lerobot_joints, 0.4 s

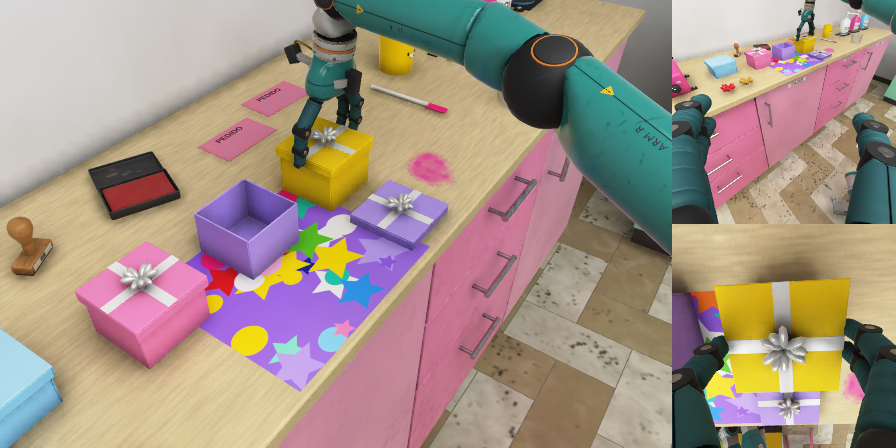R joints 82 101 -71 30 -69 86 -93, 375 -799 87, 9 -8 -99, -71 -71 -1, 102, tips 0 -60 146, 12 59 148, -12 59 147. L joints 56 41 14 123 -74 83 -115, 427 103 223, 9 -96 -26, -99 -7 -7, 126, tips 0 75 145, 12 -74 147, -12 -74 147. Torso joints 394. Camera 482 -20 584, -12 -75 -65, -99 16 0
{"right_j1.pos": 82.4, "right_j2.pos": 101.2, "right_j3.pos": -71.2, "right_j4.pos": 30.4, "right_j5.pos": -69.2, "right_j6.pos": 85.7, "right_j7.pos": -93.2, "right_grip.pos": 81, "right_thumb_x.pos": 0.0, "right_thumb_y.pos": -59.6, "right_thumb_z.pos": 146.4, "right_index_x.pos": 11.5, "right_index_y.pos": 59.3, "right_index_z.pos": 147.7, "right_middle_x.pos": -11.5, "right_middle_y.pos": 59.4, "right_middle_z.pos": 147.3, "left_j1.pos": 55.5, "left_j2.pos": 40.7, "left_j3.pos": 14.1, "left_j4.pos": 123.2, "left_j5.pos": -74.2, "left_j6.pos": 83.3, "left_j7.pos": -114.7, "left_grip.pos": 100, "left_thumb_x.pos": 0.0, "left_thumb_y.pos": 75.2, "left_thumb_z.pos": 145.4, "left_index_x.pos": 11.5, "left_index_y.pos": -74.1, "left_index_z.pos": 146.5, "left_middle_x.pos": -11.5, "left_middle_y.pos": -74.1, "left_middle_z.pos": 146.5, "t1.pos": 394.0}

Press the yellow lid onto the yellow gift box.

{"right_j1.pos": 79.4, "right_j2.pos": 101.1, "right_j3.pos": -71.5, "right_j4.pos": 31.6, "right_j5.pos": -66.6, "right_j6.pos": 83.4, "right_j7.pos": -92.9, "right_grip.pos": 68, "right_thumb_x.pos": 0.0, "right_thumb_y.pos": -31.6, "right_thumb_z.pos": 146.1, "right_index_x.pos": 11.5, "right_index_y.pos": 37.1, "right_index_z.pos": 148.7, "right_middle_x.pos": -11.5, "right_middle_y.pos": 37.2, "right_middle_z.pos": 148.2, "left_j1.pos": 55.6, "left_j2.pos": 40.7, "left_j3.pos": 14.0, "left_j4.pos": 123.2, "left_j5.pos": -74.3, "left_j6.pos": 83.3, "left_j7.pos": -114.7, "left_grip.pos": 100, "left_thumb_x.pos": 0.0, "left_thumb_y.pos": 75.2, "left_thumb_z.pos": 145.4, "left_index_x.pos": 11.5, "left_index_y.pos": -74.1, "left_index_z.pos": 146.5, "left_middle_x.pos": -11.5, "left_middle_y.pos": -74.1, "left_middle_z.pos": 146.5, "t1.pos": 394.0}
